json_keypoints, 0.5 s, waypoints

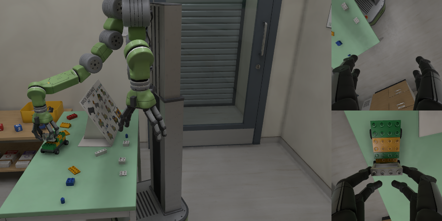R 523 -38 820, -1 0 -100, -85 53 1, 58, tips 18 -37 147, 18 37 146, -18 18 144, -18 -19 144. L 180 555 1081, 0 0 -100, -65 76 0, 126, tips 18 74 147, 18 -74 147, -18 -74 147, -18 74 147. Base. Camera 405 1348 1507, -34 -85 -40, -93 37 0
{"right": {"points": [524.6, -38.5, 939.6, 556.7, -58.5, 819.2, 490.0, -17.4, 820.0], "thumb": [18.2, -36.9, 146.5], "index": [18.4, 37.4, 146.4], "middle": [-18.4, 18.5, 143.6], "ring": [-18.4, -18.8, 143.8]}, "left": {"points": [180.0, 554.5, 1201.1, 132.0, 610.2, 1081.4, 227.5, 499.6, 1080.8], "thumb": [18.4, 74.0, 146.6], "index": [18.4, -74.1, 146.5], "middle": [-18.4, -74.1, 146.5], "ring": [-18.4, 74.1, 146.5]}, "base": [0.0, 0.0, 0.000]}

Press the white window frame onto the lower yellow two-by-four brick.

{"right": {"points": [524.3, -38.8, 927.8, 551.5, -55.5, 807.8, 496.9, -21.5, 807.9], "thumb": [18.2, -25.4, 144.6], "index": [18.4, 19.7, 143.4], "middle": [-18.4, 18.2, 143.5], "ring": [-18.4, -18.2, 143.5]}, "left": {"points": [178.5, 555.0, 1201.0, 130.6, 610.7, 1081.3, 226.1, 500.1, 1080.8]}, "base": [0.1, 0.2, 0.000]}
